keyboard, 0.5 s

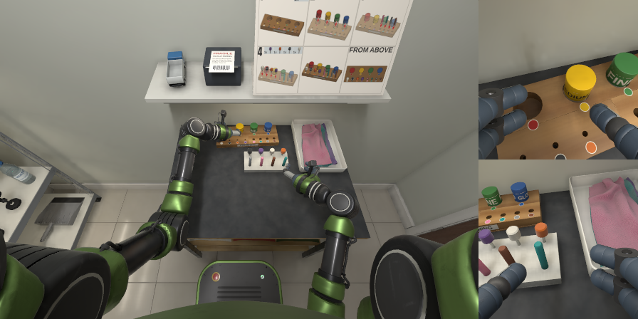R 224 656 387, 2 52 85, 100 1 -3, 54, tips 0 -36 146, 12 35 146, -12 35 146. L -44 691 609, 26 65 71, 94 2 -35, 53, tips 0 36 146, 12 -34 147, -12 -34 146. Base. Head 0 57. Camera 787, 0 84 54, 100 0 0

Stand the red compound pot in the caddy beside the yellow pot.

L> a70 f1 s11 q6
